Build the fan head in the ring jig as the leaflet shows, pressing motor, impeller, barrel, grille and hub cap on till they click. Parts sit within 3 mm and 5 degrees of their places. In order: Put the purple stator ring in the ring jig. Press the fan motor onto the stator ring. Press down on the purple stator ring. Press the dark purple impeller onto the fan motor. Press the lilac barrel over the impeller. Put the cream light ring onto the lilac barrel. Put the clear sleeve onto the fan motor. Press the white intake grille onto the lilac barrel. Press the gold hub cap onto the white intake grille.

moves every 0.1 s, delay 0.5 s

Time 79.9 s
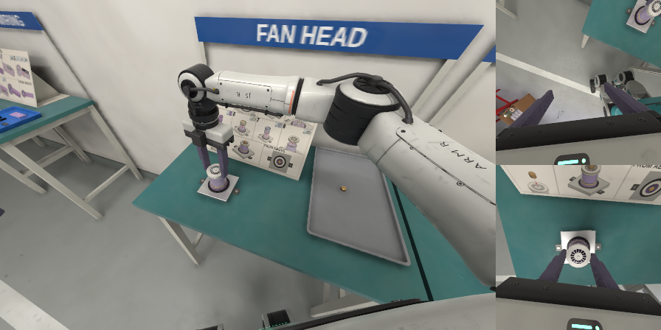C545 R474598341500600500586500450059e543532311 L401550272500600500599500517128e377494202 E490545

R501503501
R501505502494500504500
R500506501489499507500
R500503500492500505500
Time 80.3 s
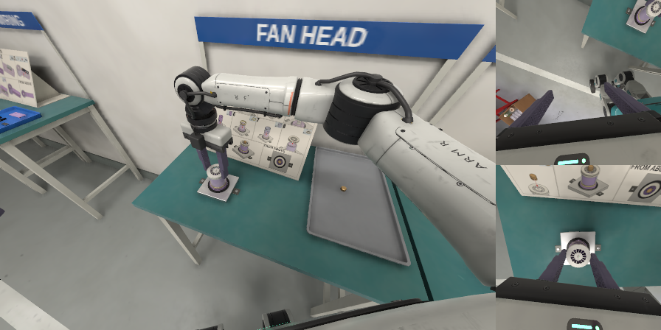C545 R474599340504600506587500450059e542531311 L401550272500600500599500517128e377494202 E490545

hold
R500501500500500500500
hold
hold
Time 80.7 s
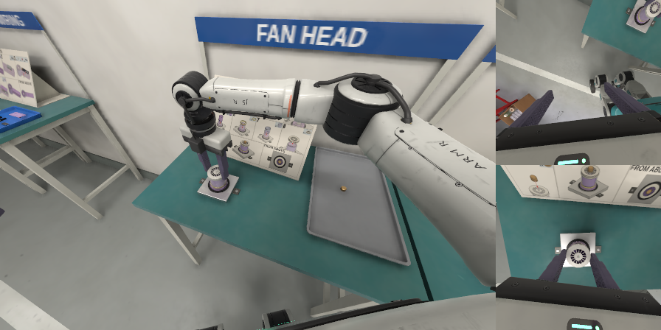C545 R474601341503600505587500450059e542531311 L401550272500600500599500517128e378494202 E490545

R500505500
R500509500
R500513500
R500515500
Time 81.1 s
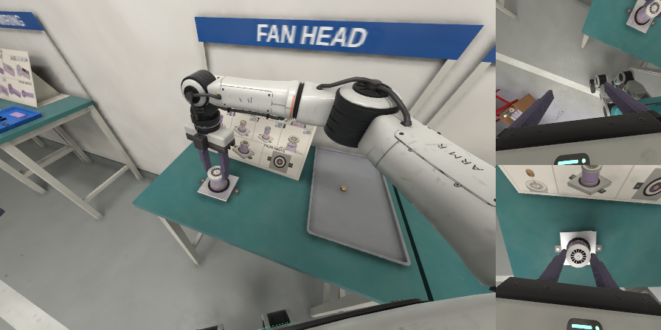C545 R474601341500600500587500450059e543533311 L401550272500600500599500517128e378494202 E490545

R500515500
R500514500499500499500
R500512500
hold
R500510500
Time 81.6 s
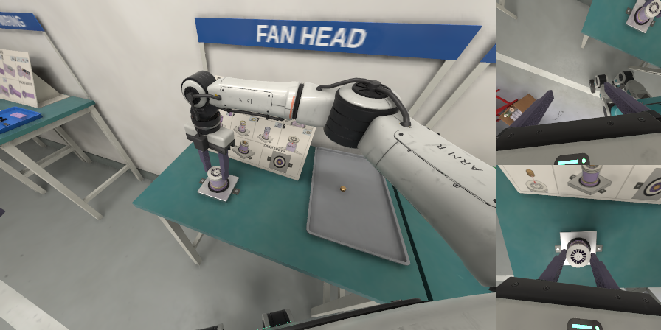C545 R474602341499600501587501450059e543533312 L401550272500600500599500517128e377494202 E490545

R500507500
R500503500
R500501500
R500499500
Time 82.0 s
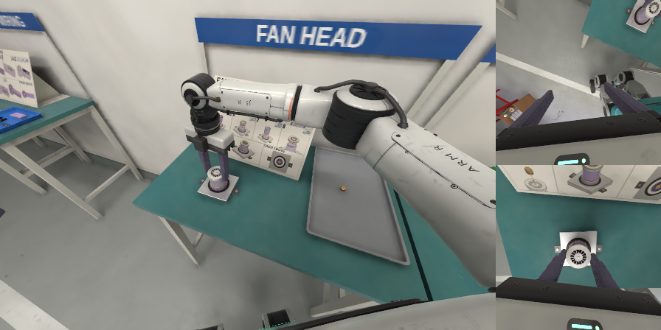C545 R474602341500600500587500450059e542534312 L401550272500600500599500517128e377494202 E490545

R500498500
hold
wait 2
R500500500
R500501500500500500514
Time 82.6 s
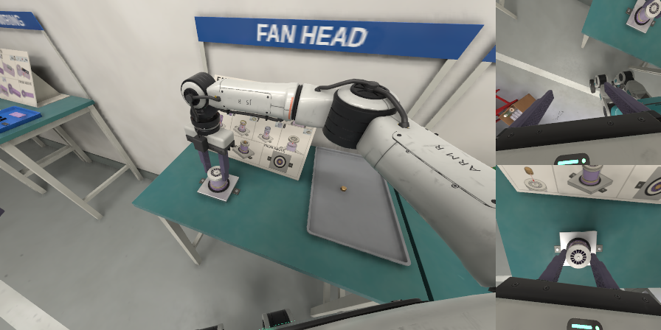C545 R474602341500600500587500450059e543533311 L401550272500600500599500517128e377494202 E490545

hold
R500501500
hold
hold
hold
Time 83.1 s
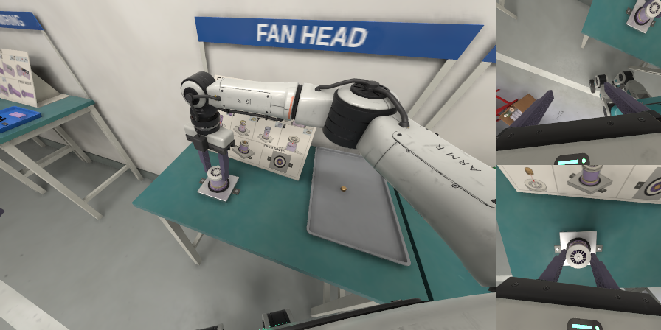C545 R474602341500600500587500450059e543533311 L401550272500600500599500517128e378494202 E490545

R500489500
R502479500500500500494
R514479499
R528485499500500500486
R542490499
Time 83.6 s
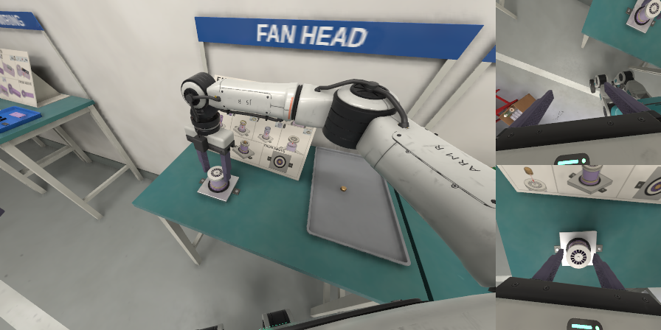C545 R474602341500600500587500450073e543534311 L401550272500600500599500517128e377494202 E490545

R551496498500500500492e551494502
R554500498
R555502497499500500492
R556505497
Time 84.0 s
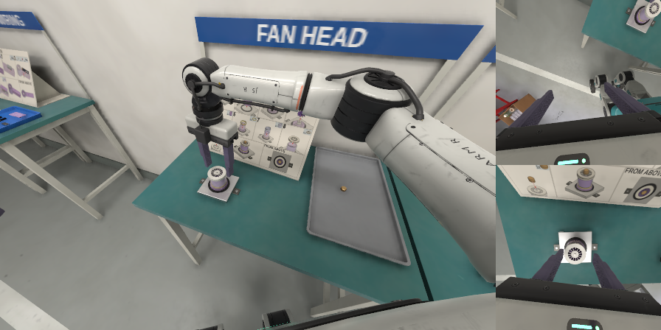C545 R478595341500600500587500450063e546530312 L401550272500600500599500517128e378494202 E490545

R555506498499500499492
R555506498
R555507498499500499497
R555508498
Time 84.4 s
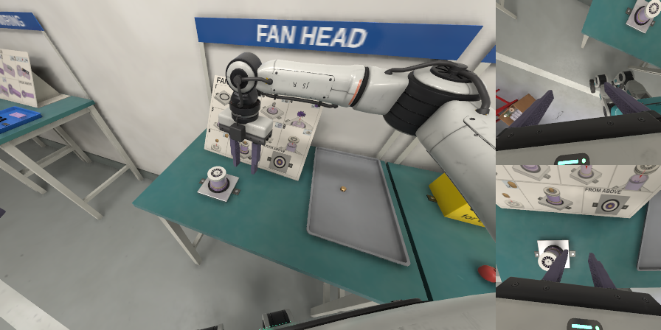C545 R500593340499600501587501450043e568528312 L401550272500600500599500517128e377494202 E490545

R554509498
R554510498
R554511498e534502472
R553512498
